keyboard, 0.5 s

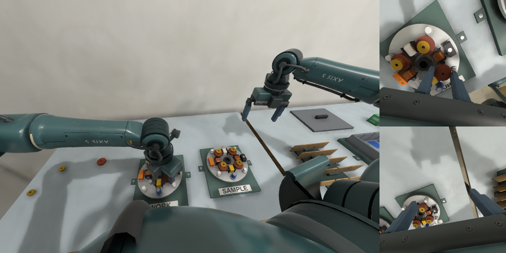R 280 319 397, -1 100 0, 100 1 -1, 110. L -77 420 204, 0 100 0, 79 0 -61, 34. Base. Camera 1296, 0 68 74, 100 0 0

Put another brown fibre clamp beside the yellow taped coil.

L> f10 x6
